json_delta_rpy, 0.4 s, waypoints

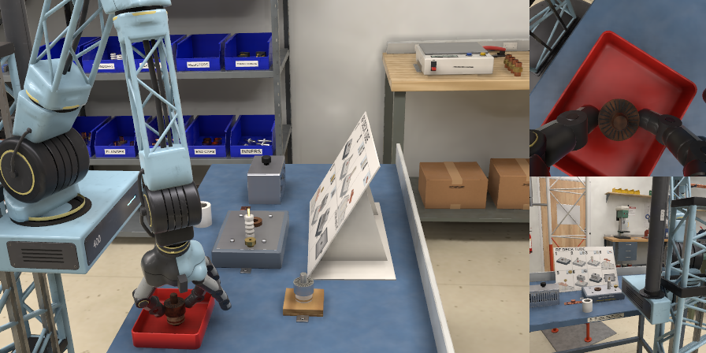R 331 -91 852, -18 36 -92, 86 51 4, 36, tips 0 -30 175, 30 94 176, 0 29 178, -30 95 176. Camera 684 -1120 1520, -15 92 -36, 99 14 -4

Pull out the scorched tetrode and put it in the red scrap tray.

{"arm": {"position": {"x": 1.8, "y": 1.1, "z": 29.0}, "grip": 0.27, "thumb": {"thumb_x": 0.0, "thumb_y": -4.0, "thumb_z": 0.0}, "index": {"index_x": 0.0, "index_y": 4.0, "index_z": -2.0}, "middle": {"middle_x": 0.0, "middle_y": 2.7, "middle_z": 0.2}, "ring": {"ring_x": 0.0, "ring_y": 4.0, "ring_z": -2.0}}}
